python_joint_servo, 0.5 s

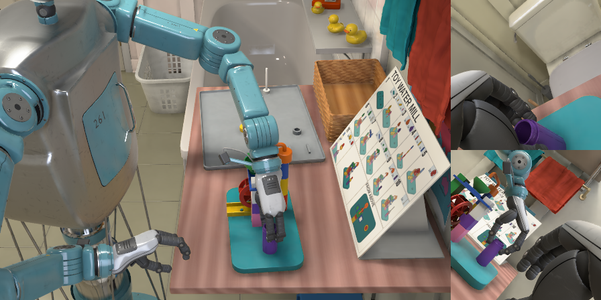R joints 40 74 -110 130 -80 -57 124, 310 -205 98, 60 30 -74, 66 34 67, 36, tips 15 21 125, 21 72 125, 5 73 126. L joints 77 9 -98 72 74 -39 4, 494 -77 83, 0 1 -100, -44 90 1, 26, tips 16 -26 124, 21 -67 125, 4 -67 125. Torso joints 398. Base. Camera 579 -925 930, -16 79 -59, 98 18 -4
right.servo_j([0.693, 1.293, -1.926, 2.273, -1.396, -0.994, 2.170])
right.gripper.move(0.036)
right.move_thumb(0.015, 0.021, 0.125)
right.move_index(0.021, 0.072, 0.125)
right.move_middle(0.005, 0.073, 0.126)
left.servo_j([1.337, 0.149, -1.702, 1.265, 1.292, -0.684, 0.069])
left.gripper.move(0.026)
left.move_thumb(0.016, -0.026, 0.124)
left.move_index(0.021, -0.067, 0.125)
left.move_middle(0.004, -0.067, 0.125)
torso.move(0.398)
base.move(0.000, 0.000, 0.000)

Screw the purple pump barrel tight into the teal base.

right.servo_j([0.695, 1.296, -1.925, 2.277, -1.395, -0.993, 2.168])
right.move_index(0.021, 0.073, 0.125)
right.move_middle(0.004, 0.072, 0.125)
left.servo_j([1.287, 0.065, -1.568, 0.983, 1.756, -0.868, -0.823])
left.gripper.move(0.012)
left.move_thumb(0.017, -0.042, 0.120)
left.move_index(0.021, -0.059, 0.123)
left.move_middle(0.004, -0.062, 0.124)
torso.move(0.397)
